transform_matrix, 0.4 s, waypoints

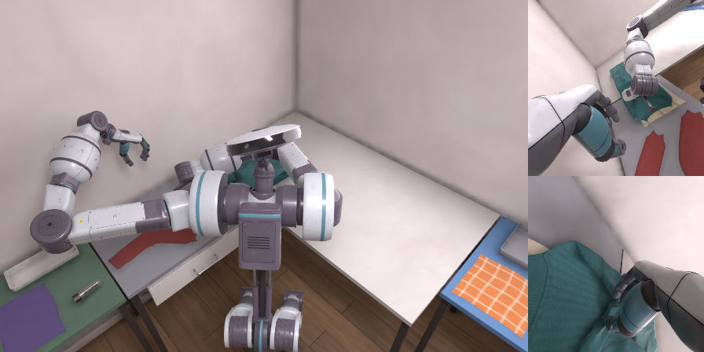R 513 312 52, 14 -58 -80, 94 34 -8, 41, tips 22 27 154, 29 88 155, 6 89 154. L 363 579 337, -3 4 -100, -74 67 5, 40, tips 21 -28 153, 30 -88 154, 6 -88 154. Base. Camera -788 -133 1292, 74 10 -66, 9 -99 -5
right matrix: -0.316 0.938 0.142 0.513 0.740 0.337 -0.582 0.312 -0.593 -0.079 -0.801 0.052; gripper: 0.041; thumb: 0.022 0.027 0.154; index: 0.029 0.088 0.155; middle: 0.006 0.089 0.154
left matrix: -0.674 -0.738 -0.032 0.363 -0.739 0.673 0.037 0.579 -0.006 0.049 -0.999 0.337; gripper: 0.040; thumb: 0.021 -0.028 0.153; index: 0.030 -0.088 0.154; middle: 0.006 -0.088 0.154
base: 0.000 0.000 0.000

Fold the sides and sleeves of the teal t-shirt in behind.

right matrix: -0.319 0.937 0.144 0.507 0.739 0.341 -0.581 0.327 -0.593 -0.079 -0.801 0.073; gripper: 0.040; thumb: 0.021 0.027 0.153; middle: 0.006 0.088 0.154
left thumb: 0.021 -0.027 0.153; middle: 0.006 -0.089 0.154
